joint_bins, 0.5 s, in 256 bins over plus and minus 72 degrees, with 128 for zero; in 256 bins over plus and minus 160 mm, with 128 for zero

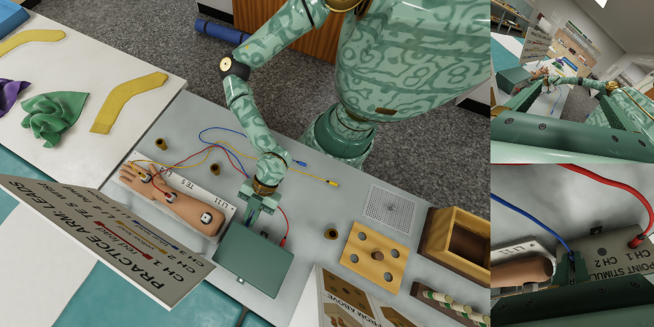R joints 40 52 -53 101 37 -73 89, 566 -344 55, 66 -17 -73, 27 96 2, 11. L joints 65 40 -38 88 -67 89 -61, 498 118 416, -17 -98 -7, -89 12 44, 110. Torso joints 327. Base. Camera 655 -313 737, -36 -12 -93, -24 97 -3

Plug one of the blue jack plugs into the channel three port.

128 128 128 128 128 128 128 60 128 128 128 127 128 128 128 255 128 128 128 128
